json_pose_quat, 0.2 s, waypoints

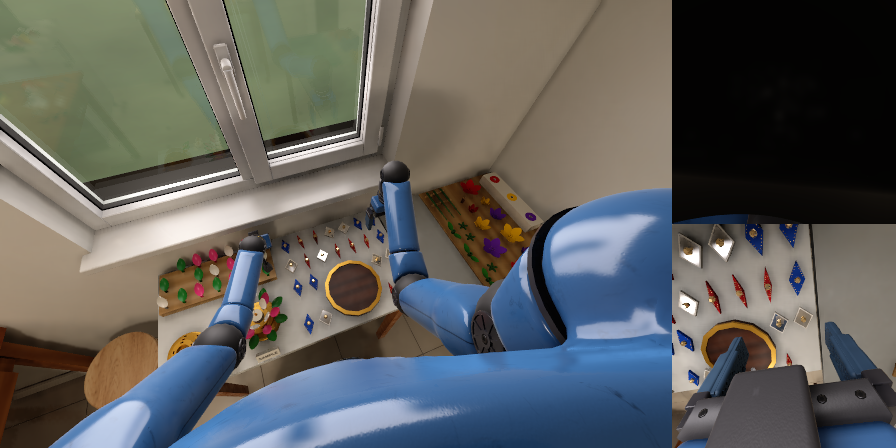R 524 -341 963, 0 0 -100, 0 -100 0, 94. L 667 89 833, 59 0 -80, 1 -100 1, 25. Base. Camera 98 -24 1705, 52 -18 -83, -33 -94 0
{"right": {"position": [0.524, -0.341, 0.963], "rotation": [0.000, -1.000, 0.000, 0.001], "gripper": 0.094}, "left": {"position": [0.667, 0.089, 0.833], "rotation": [0.001, 0.950, 0.004, 0.313], "gripper": 0.025}, "base": [0.000, 0.000, 0.000]}

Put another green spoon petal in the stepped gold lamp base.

{"right": {"position": [0.523, -0.341, 0.964], "rotation": [0.000, -1.000, 0.000, 0.000]}, "left": {"position": [0.656, 0.089, 0.854], "rotation": [0.002, 0.933, 0.004, 0.359], "gripper": 0.023}}
